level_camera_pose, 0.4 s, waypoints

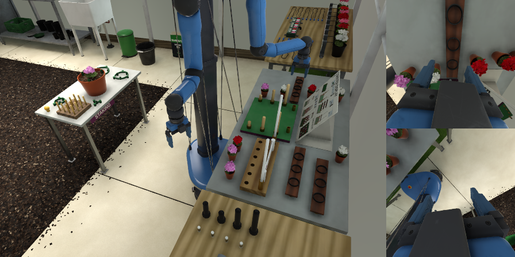R -132 876 919, 0 100 0, -81 0 -59, 94. L 638 947 1562, 0 100 0, 83 0 -55, 76. Base. Camera 1097, -5 66 75, 100 8 0
R467719480500600500419500441094 L659737640500600500583500445076 B500500500

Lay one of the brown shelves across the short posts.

L665743646500600500588500453076
